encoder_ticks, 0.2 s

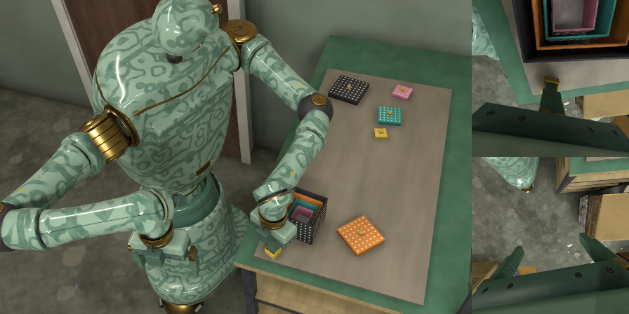R joints 141 74 -112 123 -114 118 -112, 418 -340 190, 0 1 -100, 87 50 1, 110. L joints 94 -4 -88 75 114 -109 21, 501 -89 37, 0 -1 -100, 100 -4 0, 0. Torso joints 207. Camera 927 -596 1121, -48 46 -74, 74 67 -7
3651,2892,776,3451,749,3386,779,110,3118,2002,1052,2896,3347,810,2289,0,207

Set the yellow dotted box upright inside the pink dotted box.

3651,2892,776,3451,749,3386,779,110,3111,2003,1050,2897,3337,816,2287,0,207
